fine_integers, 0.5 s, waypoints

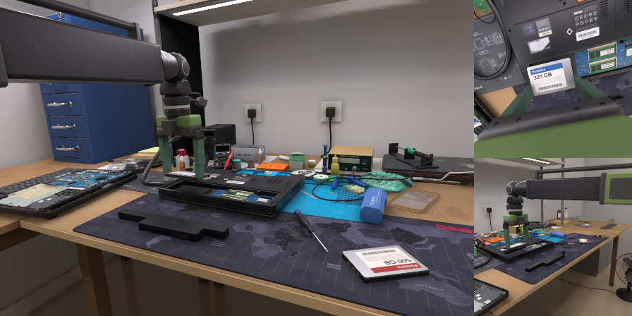R 669 -513 83, 0 0 -100, -76 -65 0, 99. Camera -52 -419 272, 92 -31 -22, -33 -94 -5
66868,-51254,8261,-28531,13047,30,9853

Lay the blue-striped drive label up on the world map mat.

53097,-55469,9232,-24085,20900,-756,8697
